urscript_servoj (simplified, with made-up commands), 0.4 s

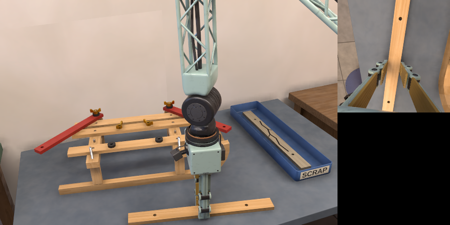R joints -29 45 137 -2 -3 -27, 483 254 29, 0 0 -100, 85 -53 0, 39. Torso joints 146. Base. Camera -97 773 764, 72 -52 -47, -61 -79 -5
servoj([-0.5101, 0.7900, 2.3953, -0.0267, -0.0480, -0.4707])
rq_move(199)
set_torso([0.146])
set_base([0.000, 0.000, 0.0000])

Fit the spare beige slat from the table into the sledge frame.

servoj([-0.5101, 0.6490, 2.3999, 0.0130, 0.0883, -0.5099])
rq_move(255)
set_base([0.000, 0.000, -0.0003])
